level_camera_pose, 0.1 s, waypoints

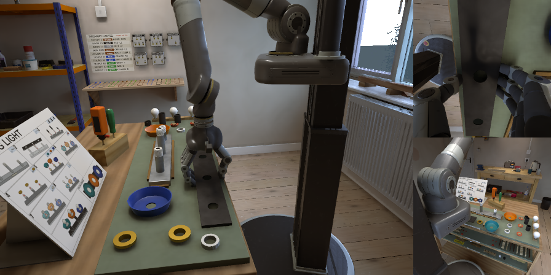R -18 431 797, -1 100 4, -99 0 -11, 72, tips 0 -53 176, 30 43 178, 0 43 178, -30 43 178. Base. Camera 476, -1 35 94, 100 3 0
R495608449499600504401500489072t500500500i500500500m500500500r500500500 B500500500

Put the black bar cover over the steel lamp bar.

R494596450499600504401500489058t500524497i500487498m500486498r500486498 B501500500
